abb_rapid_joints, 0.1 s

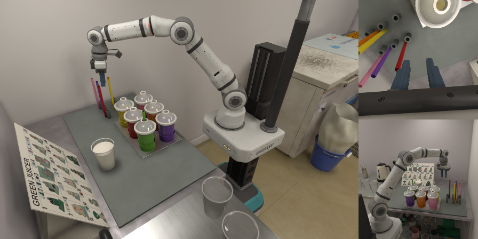R joints 36 36 65 2 75 -19, 590 -378 253, 8 -2 -100, 30 95 0, 27. Torso joints 482. Base. Camera 803 656 757, -43 -68 -59, -84 54 1
MoveAbsJ [36.1,35.5,65.0,1.7,75.0,-18.7], vmax, fine, tool0;
g_MoveTo 27.3;
Set_torso [482.1];
Set_base [0.0,0.0,0.0];

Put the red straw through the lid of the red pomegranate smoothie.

MoveAbsJ [38.4,41.4,55.7,1.9,77.6,-20.9], vmax, fine, tool0;
